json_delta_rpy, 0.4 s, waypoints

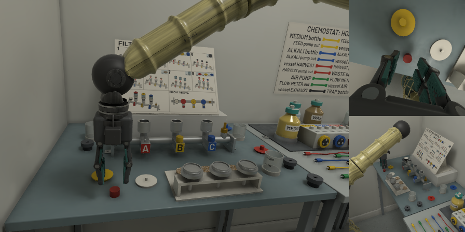R 676 146 66, 0 0 -100, -35 -94 0, 43. Camera 215 298 362, 79 -54 -29, -54 -84 8

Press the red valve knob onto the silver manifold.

{"arm": {"position": {"x": 0.1, "y": -0.5, "z": -7.8}, "rotation": {"roll": 0.3, "pitch": -0.1, "yaw": 0.0}}}
